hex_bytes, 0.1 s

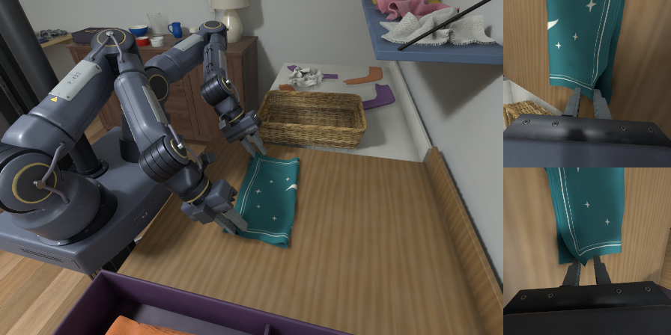R -53 485 393, 55 83 -5, 81 -55 -18, 22. L 3 486 680, 51 84 -19, -82 54 19, 22. Base. Camera 515, -3 62 78, 100 4 0

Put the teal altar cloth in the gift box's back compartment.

7FE7ED7DF81A7F87FCCBB8028087E27DE7F4807CD5800800800
